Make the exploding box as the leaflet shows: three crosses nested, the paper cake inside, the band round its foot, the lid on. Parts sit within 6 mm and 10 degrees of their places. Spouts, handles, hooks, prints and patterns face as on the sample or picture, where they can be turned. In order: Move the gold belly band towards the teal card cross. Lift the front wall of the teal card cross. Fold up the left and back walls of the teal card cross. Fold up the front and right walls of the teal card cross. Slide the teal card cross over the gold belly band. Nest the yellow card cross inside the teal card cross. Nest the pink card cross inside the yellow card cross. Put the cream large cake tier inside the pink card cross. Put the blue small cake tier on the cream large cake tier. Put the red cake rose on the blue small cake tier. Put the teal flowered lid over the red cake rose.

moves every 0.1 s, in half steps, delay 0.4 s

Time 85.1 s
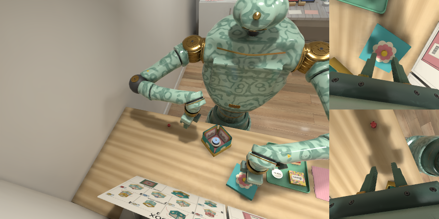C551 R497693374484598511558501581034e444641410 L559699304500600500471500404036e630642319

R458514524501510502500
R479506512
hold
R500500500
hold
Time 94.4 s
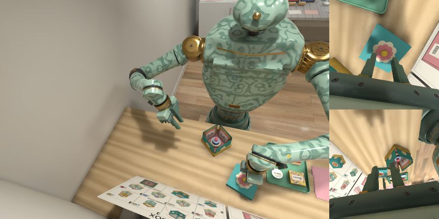C551 R493665354541590482538501592027e442648423 L559699304500600500471500404036e630642319

L492542502503500496500
L492548502
L497540499
L500524500
hold
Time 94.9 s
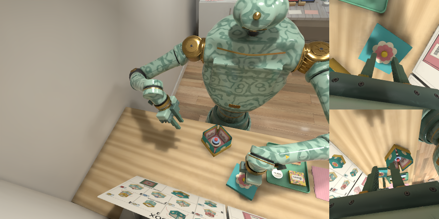C551 R494665354540590482538501592027e442648422 L558703305501600501471502404036e627645320

hold
L500500500500500500475
hold
L501500502
hold
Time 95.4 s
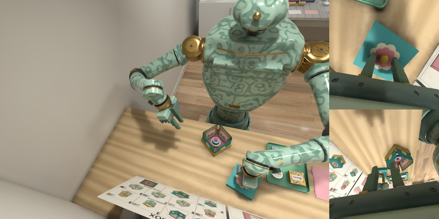C551 R494665354540590482538501592027e442648422 L557709305501600501471502404036e627648321

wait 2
L499478507
L495454513500502500500
L488434530500508500500
L479424550500514500500
L476422560500516500500
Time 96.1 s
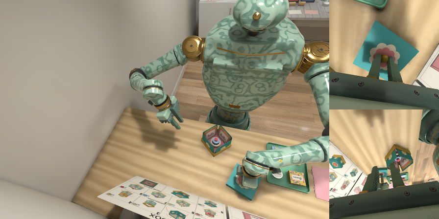C551 R494665354540590482538501592027e442648422 L557709305501600501471502404017e627647320

L473424564502516499500
L470436572502518499500
L464452583502522499500
L462470589500524500500
L460486592500526500500
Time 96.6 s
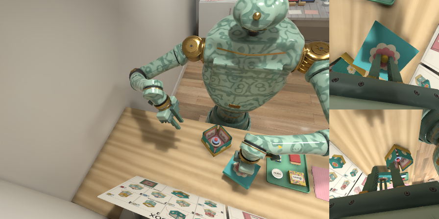C551 R494665354540590482538501592027e442648422 L553690316501600500462501408017e623635318

L461496594500524500500
L461500590500524500500e438504518
L470500572500520500500e449508518
L478500552502514499500
L489500528
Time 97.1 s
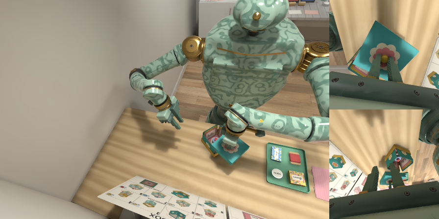C551 R494665354540590482538501592027e442648422 L542681339502600500443501418017e609628320

L497500508501502502500
hold
hold
hold
hold
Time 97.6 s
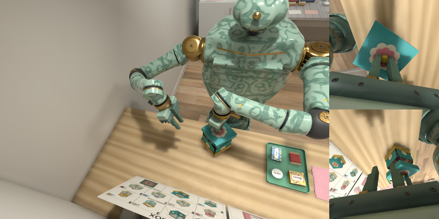C551 R494665354540590482538501592027e442648422 L536681353502600500433502426017e601629323

L497506495510498498500
L493514490520498495500
L494520492520498495500
L497522495516500497500
L499516498508500498500
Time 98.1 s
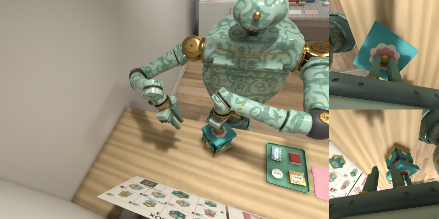C551 R494665354540590482538501592027e442648422 L536682353502600503433504426017e601630323

L501510502
L499504507
L497500512
L502500514
L508500512
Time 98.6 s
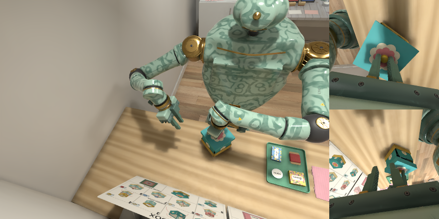C551 R494665354540590482538501592027e442648422 L535686351505599515434515427017e601636323

L508502507495500503500
L505504506488500503500
L503508505484500503500
L503510505484500503500
L502516504488500503500
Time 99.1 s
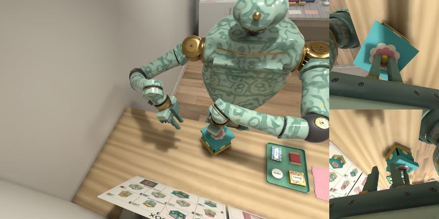C551 R494665354540590482538501592027e442648422 L536687354504599513433513426017e601636323

L500520500493500503500
L499520498
L500516496
L501508497
L500502500
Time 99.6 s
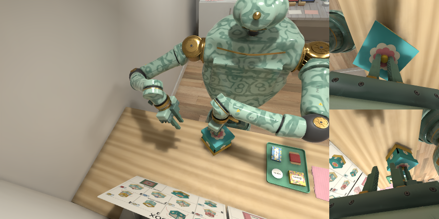C551 R494665354540590482538501592027e442648422 L536691355501600502433502426017e601637324

hold
hold
L500500500
L500496500
hold
L501498502500500500513
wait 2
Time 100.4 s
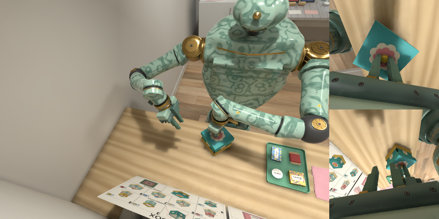C551 R494665354540590482538501592027e442648422 L536693354501600501433502425017e601638324

hold
L500496500
L500478500e499492498
L501458502
L501444502
L500436500
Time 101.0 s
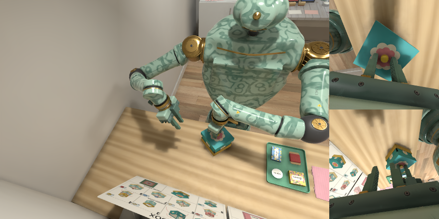C551 R494665354540590482538501592027e442648422 L536693354501600501433502426030e601638324

L500444500
L501458502
L501478502
hold
hold
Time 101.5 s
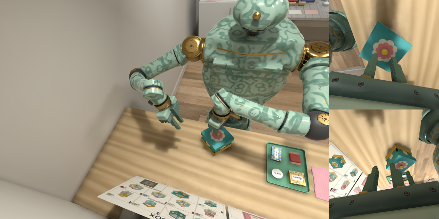C551 R494665354540590482538501592027e442648422 L536680354501600501433501425030e600627323

L502500499
hold
hold
hold
hold
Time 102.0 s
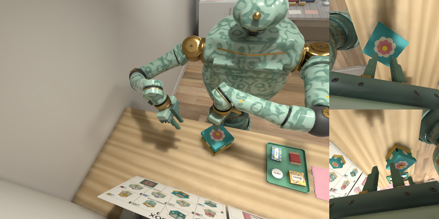C551 R494665354540590482538501592027e442648422 L536676354501600501433502426030e600625323

hold
hold
hold
hold
hold
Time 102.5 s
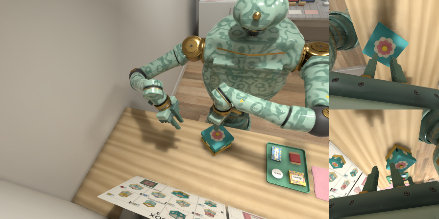C551 R494665354540590482538501592027e442648422 L536676354501600501433502426030e600625323

done
